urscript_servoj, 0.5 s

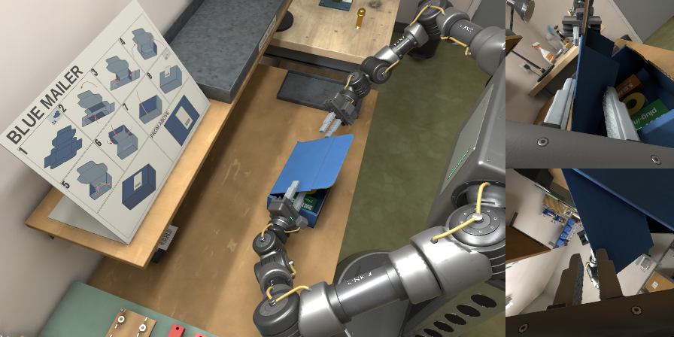R joints 72 51 -116 104 9 27 15, 472 -126 157, 9 97 -24, -73 -10 -67, 17. L joints 58 45 -113 94 24 38 3, 458 99 128, 7 -100 0, -57 -4 -82, 33. Torso joints 770. Base. Camera 269 705 1073, 29 -52 -80, -87 -50 0
servoj([1.2648, 0.8975, -2.0316, 1.8230, 0.1557, 0.4700, 0.2555]) # right
rq_move(216) # right
servoj([1.0193, 0.7835, -1.9701, 1.6417, 0.4255, 0.6627, 0.0514]) # left
rq_move(178) # left
set_torso([0.770])
set_base([0.000, 0.000, 0.0000])

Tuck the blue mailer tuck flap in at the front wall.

servoj([1.4972, 0.9332, -2.0241, 2.0897, -0.1656, 0.0542, 0.6189]) # right
rq_move(255) # right
servoj([1.0174, 0.7838, -1.9693, 1.6401, 0.4270, 0.6643, 0.0514]) # left
rq_move(180) # left
set_base([0.000, 0.000, 0.0003])
